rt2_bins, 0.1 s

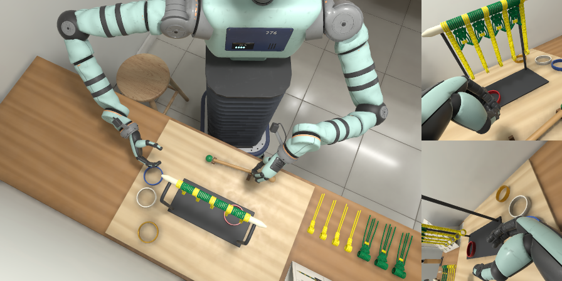R 409 -311 934, 29 95 10, 80 -18 -57, 40, tips 13 13 105, 18 66 105, 4 66 105. L 456 8 953, -15 -41 -90, -92 39 -3, 0, tips 13 -39 99, 17 -45 103, 4 -48 102. Base. Camera 659 -131 1895, -30 -1 -95, -1 100 0

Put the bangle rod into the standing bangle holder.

0 128 128 128 128 128 128 127 128 128 128 128 128 128 128 128 128 131 133 118 118 133 128 255 128 128 128 128 128 128 128 128 128 128 128 128
